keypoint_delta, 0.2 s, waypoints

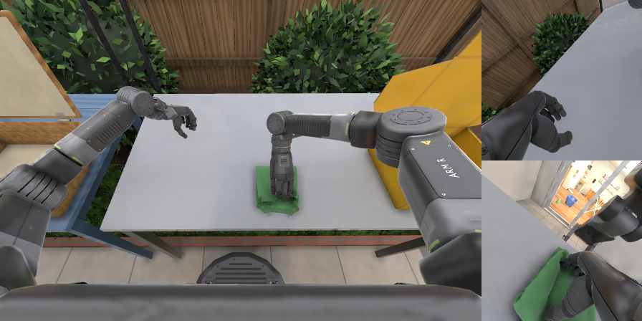R 153 612 326, 3 100 -1, 5 -1 -100, 82, tips 16 -2 125, 21 95 125, 3 95 125, -13 89 121, -28 91 108. L -195 527 496, 12 99 -7, -50 0 -87, 29, tips 15 -25 125, 21 -69 125, 4 -69 126, -12 -69 122, -27 -71 109. Base. Head 0 54. Camera 632, 0 82 57, 100 0 0

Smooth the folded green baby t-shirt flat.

R500500499497499506503501498t500500500i500500500m500501500r500500500 L500500500499500496503500504t500501499i500500501m500500500r500500500l500500500 B500500500 E500499
